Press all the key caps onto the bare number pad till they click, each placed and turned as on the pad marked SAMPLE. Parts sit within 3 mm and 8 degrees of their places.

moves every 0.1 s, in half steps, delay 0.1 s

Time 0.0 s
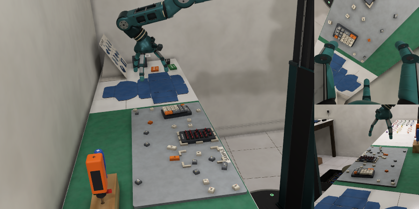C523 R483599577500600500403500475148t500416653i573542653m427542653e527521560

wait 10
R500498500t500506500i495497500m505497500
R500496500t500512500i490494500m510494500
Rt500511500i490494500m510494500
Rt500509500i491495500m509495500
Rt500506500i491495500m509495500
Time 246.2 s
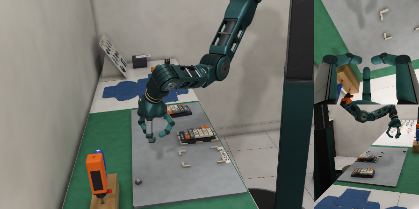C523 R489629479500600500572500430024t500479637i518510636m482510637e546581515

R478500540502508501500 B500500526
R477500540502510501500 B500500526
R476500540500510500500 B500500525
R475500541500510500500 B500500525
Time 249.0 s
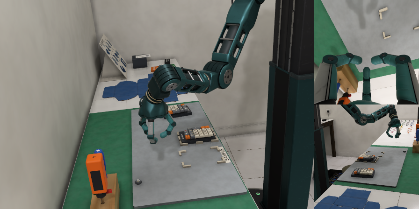C523 R490629478500600500573500432024t500479637i518510636m482510637e548587511

R478500537500510500500 B500500522
R479500536501510502500 B500500521
R479500535501508502500 B500500520
R479500532500508500500 B500500520
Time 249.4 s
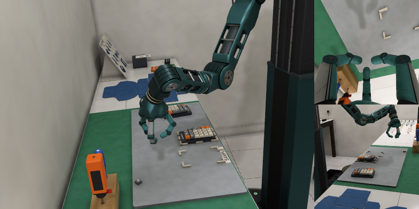C523 R490629478500600500573500431024t500479637i518510636m482510637e549588511

R479500534500508500500 B500500520
R481500532500508500500 B500500519
R482500531500508500500 B500500517
R481500529500508500500 B500500517
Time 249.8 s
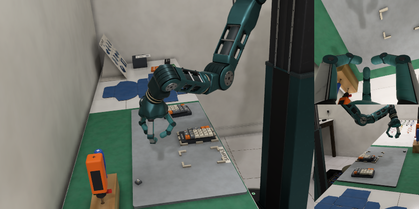C523 R490629478500600500573500431024t500479637i518510636m482510637e549588510

R480500529500506500500 B500500516
R484500527502506499500 B500500516
R485500526502506499500 B500500515
R485498526500506500500 B500500514
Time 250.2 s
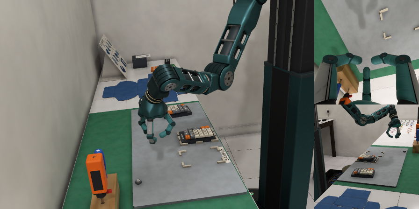C523 R490629478500600500572500431024t500479637i518510636m482510637e549589510

R485500526500506500500 B500500513
R486500523500506500500 B500500513
R486500520500506500500 B500500512
R488498519 B500500511
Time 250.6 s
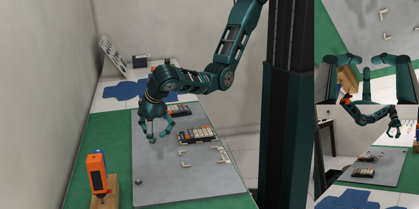C523 R489629479500600500572500431024t500479637i518510636m482510637e549589510

R488500519501504502500 B500500510
R490500519501504502500 B500500509
R489500517500504500500 B500500508
R491500516500504500500 B500500508
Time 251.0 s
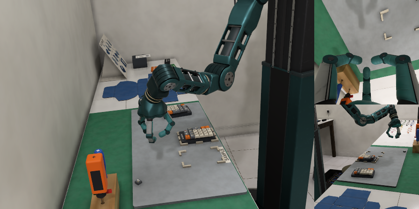C523 R489629480500600500572500431024t500479637i518510636m482510637e549589510

R492500513500504500500 B500500507
R494500513500504500500 B500500506
R493500511 B500500505
R493500511500502500500 B500500504
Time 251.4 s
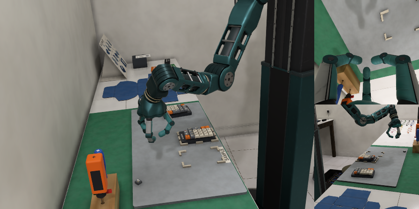C523 R489629480500600500572500430024t500479637i518510636m482510637e549589510

R494500508500502500500 B500500503
R496500508500502500500
R497500505 B500500501
R497500505
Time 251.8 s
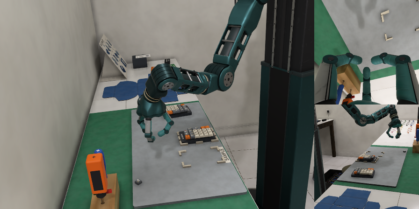C523 R488629481500600500571500430024t500479637i518510636m482510637e549589510

hold
R499500503500502500500
hold
hold
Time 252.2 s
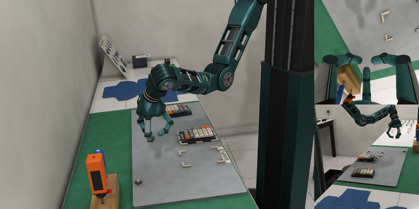C523 R488629481500600500571500429024t500479637i518510636m482510637e549589510

hold
E496500
E476500
E444500
E408500
E380500
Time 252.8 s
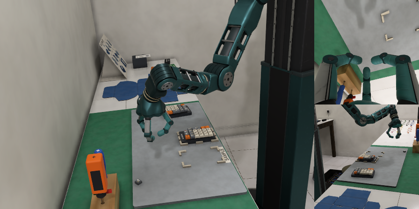C523 R488629481500600500571500429024t500479637i518510636m482510637e549589510

E367500
E370500
E390500
E425500
